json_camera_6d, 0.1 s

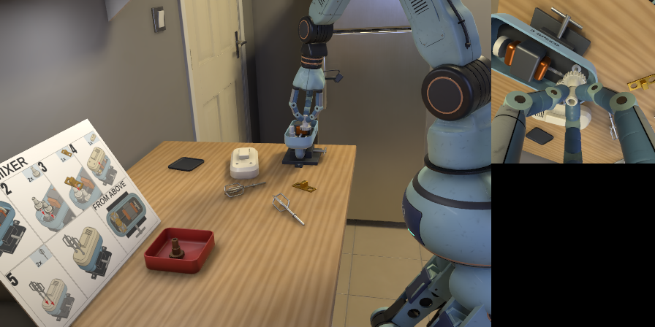R 175 -138 1375, -5 90 44, -26 41 -87, 9, tips 0 -13 146, 11 5 146, -10 5 146. Base. Camera 550, -7 -93 -37
{"arm": {"position": [0.175, -0.138, 1.375], "rotation": [0.963, 0.162, -0.215, -0.264, 0.412, -0.872], "gripper": 0.009, "thumb": [0.000, -0.013, 0.146], "index": [0.011, 0.005, 0.146], "middle": [-0.010, 0.005, 0.146]}, "base": [0.000, 0.000, 0.000]}

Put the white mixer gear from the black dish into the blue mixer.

{"arm": {"position": [0.175, -0.128, 1.380], "rotation": [0.965, 0.135, -0.224, -0.261, 0.431, -0.864], "gripper": 0.000, "thumb": [0.000, -0.007, 0.143], "index": [0.002, 0.000, 0.141], "middle": [-0.003, 0.001, 0.142]}, "base": [0.000, 0.000, 0.000]}
